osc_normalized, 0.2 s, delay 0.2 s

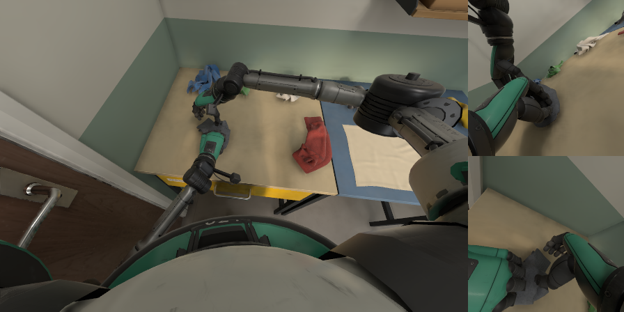R 508 31 864, 0 0 -100, 56 83 0, 57, tips 15 11 124, 21 82 125, 4 83 125, -12 83 122, -28 85 109. L 438 -11 807, 54 -19 -82, -78 26 -57, 2, tips 15 -38 124, 21 -55 126, 4 -55 125, -13 -55 121, -28 -58 109. Base. Head -8 57. Camera 103 -9 1321, 46 -7 -88, -13 -99 1

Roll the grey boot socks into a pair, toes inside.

[-0.005, -0.043, -0.001, 0.000, 0.000, -0.020, -0.18, 0.000, 0.000, 0.000, 0.000, 0.000, 0.000, 0.000, 0.000, 0.000, 0.000, 0.000, 0.000, 0.000, 0.000, 0.000, -0.005, -0.035, 0.000, 0.000, 0.000, -0.027, 0.93, 0.000, 0.000, 0.000, 0.000, 0.000, 0.000, 0.000, 0.000, 0.000, 0.000, 0.000, 0.000, 0.000, 0.000, 0.000, 0.003, 0.000, 0.019, 0.000, 0.000]
